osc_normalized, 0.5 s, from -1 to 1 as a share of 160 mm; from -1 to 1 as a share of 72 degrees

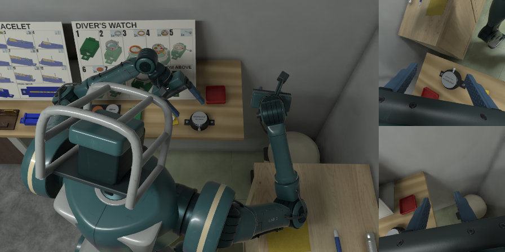R 541 -233 1050, 75 16 -64, 20 -98 -1, 46. L 421 -2 1010, -7 -64 -76, -40 72 -57, 92. Base. Camera -189 -284 2088, 44 20 -87, 37 -93 -3

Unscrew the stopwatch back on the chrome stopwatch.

[0.000, 0.000, 0.000, 0.000, 0.000, 0.000, 0.16, 0.102, -0.049, -0.131, 0.177, -0.091, -0.192, -0.50, 0.000, 0.000, 0.000]
